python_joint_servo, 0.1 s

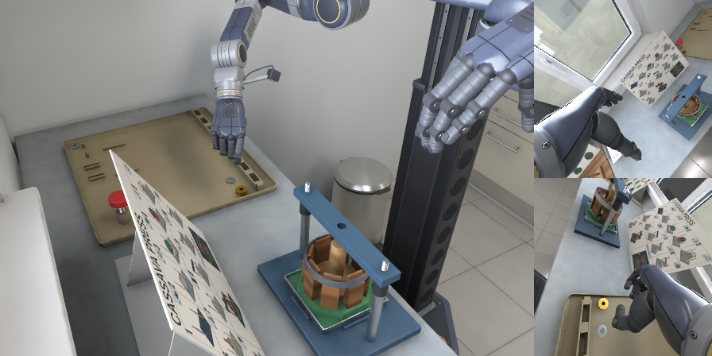R joints 77 84 -108 116 90 -40 -20, 393 -193 108, 0 2 -100, 58 81 2, 19, tips 16 23 106, 17 71 108, 6 44 74, -10 40 66, -21 39 60. L joints 71 102 -42 75 103 -104 -12, 446 373 472, 0 0 -100, -88 48 0, 96, tips 15 12 123, 21 -106 124, 4 -106 125, -13 -107 122, -28 -104 102. Torso joints 604. Base. Camera 887 595 725, -48 -65 -59, -80 59 -1
right.servo_j([1.345, 1.467, -1.891, 2.018, 1.565, -0.693, -0.357])
right.gripper.move(0.019)
right.move_thumb(0.016, 0.023, 0.106)
right.move_index(0.017, 0.071, 0.108)
right.move_middle(0.006, 0.044, 0.074)
right.move_ring(-0.010, 0.040, 0.066)
right.move_little(-0.021, 0.039, 0.060)
left.servo_j([1.243, 1.780, -0.725, 1.318, 1.792, -1.811, -0.212])
left.gripper.move(0.096)
left.move_thumb(0.015, 0.012, 0.123)
left.move_index(0.021, -0.106, 0.124)
left.move_middle(0.004, -0.106, 0.125)
left.move_ring(-0.013, -0.107, 0.122)
left.move_little(-0.028, -0.104, 0.102)
torso.move(0.604)
base.move(0.000, 0.000, 0.000)

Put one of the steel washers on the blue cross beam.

right.servo_j([1.431, 1.357, -1.943, 1.880, 1.707, -0.752, -0.776])
right.gripper.move(0.020)
right.move_little(-0.021, 0.039, 0.059)
